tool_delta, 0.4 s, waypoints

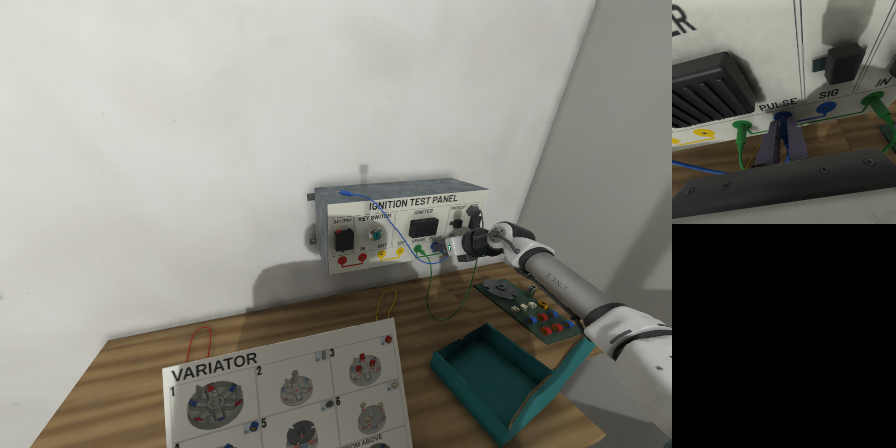R 323 349 606, -23 55 81, 96 -1 28, 12. Base. Camera 633, 0 41 91, 100 0 0

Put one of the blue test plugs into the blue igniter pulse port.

R509499513500501500488
